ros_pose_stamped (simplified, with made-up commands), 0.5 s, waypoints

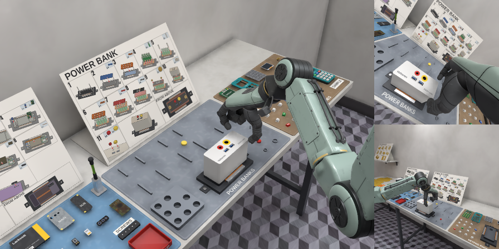R 537 -124 934, -1 1 -100, 98 19 0, 40, tips 20 15 144, 20 94 140, 8 53 90, -14 48 80. Base. Camera -53 497 1665, 62 -46 -64, -62 -79 -3
pose: {position: {x: 0.5373, y: -0.1242, z: 0.9340}, orientation: {x: -0.636, y: -0.771, z: -0.002, w: 0.005}}
gripper: {position: 0.0397}
thumb: {thumb_x: 0.0199, thumb_y: 0.0146, thumb_z: 0.1444}
index: {index_x: 0.0200, index_y: 0.0942, index_z: 0.1399}
middle: {middle_x: 0.0079, middle_y: 0.0525, middle_z: 0.0897}
ring: {ring_x: -0.0137, ring_y: 0.0485, ring_z: 0.0798}
base: {forward: 0.0000, left: 0.0000, turn_left: 0.000}

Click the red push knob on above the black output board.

pose: {position: {x: 0.5446, y: -0.1703, z: 0.9153}, orientation: {x: -0.640, y: -0.769, z: -0.002, w: 0.004}}
gripper: {position: 0.0164}
thumb: {thumb_x: 0.0224, thumb_y: 0.0321, thumb_z: 0.1289}
index: {index_x: 0.0231, index_y: 0.0793, index_z: 0.1305}
middle: {middle_x: 0.0077, middle_y: 0.0522, middle_z: 0.0892}
ring: {ring_x: -0.0137, ring_y: 0.0481, ring_z: 0.0798}
